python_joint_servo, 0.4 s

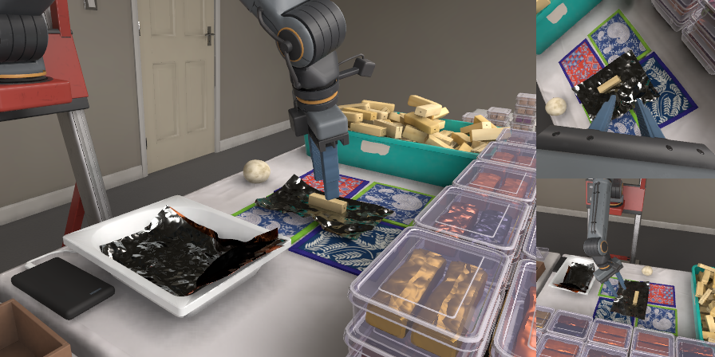R joints -5 46 83 29 53 -59, 731 172 94, -1 39 -92, 72 -64 -28, 46. Torso joints 591. Camera 1018 -476 352, -50 79 -34, 84 55 4
arm.servo_j([-0.095, 0.808, 1.454, 0.514, 0.918, -1.036])
arm.gripper.move(0.046)
torso.move(0.591)

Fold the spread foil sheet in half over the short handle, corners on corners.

arm.servo_j([-0.032, 0.773, 1.571, 0.690, 0.885, -0.975])
arm.gripper.move(0.043)
